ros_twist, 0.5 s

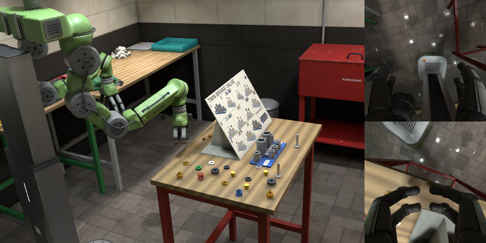R 438 -308 53, 0 0 -100, 80 60 0, 16, tips 19 -17 131, 18 15 131, -18 15 131, -18 -16 130. L 371 117 127, 0 0 -100, 0 -100 0, 126, tips 18 74 147, 18 -74 147, -18 -74 147, -18 74 147. Base. Camera -654 -1503 882, 62 67 -41, 71 -70 -9

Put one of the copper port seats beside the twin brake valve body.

right_twist: {linear: {x: 0.128, y: 0.020, z: -0.024}, angular: {x: 0.00, y: 0.00, z: 0.06}}
right_gripper: {position: 0.016}
right_thumb: {thumb_x: 0.000, thumb_y: 0.000, thumb_z: 0.000}
right_index: {index_x: 0.000, index_y: 0.000, index_z: 0.000}
right_middle: {middle_x: 0.000, middle_y: 0.000, middle_z: 0.000}
right_ring: {ring_x: 0.000, ring_y: 0.000, ring_z: 0.000}
left_twist: {linear: {x: 0.000, y: 0.000, z: 0.000}, angular: {x: 0.00, y: 0.00, z: 0.00}}
left_gripper: {position: 0.126}
left_thumb: {thumb_x: 0.000, thumb_y: 0.000, thumb_z: 0.000}
left_index: {index_x: 0.000, index_y: 0.000, index_z: 0.000}
left_middle: {middle_x: 0.000, middle_y: 0.000, middle_z: 0.000}
left_ring: {ring_x: 0.000, ring_y: 0.000, ring_z: 0.000}
cmd_vel: {linear: {x: 0.000, y: 0.000}, angular: {z: 0.000}}
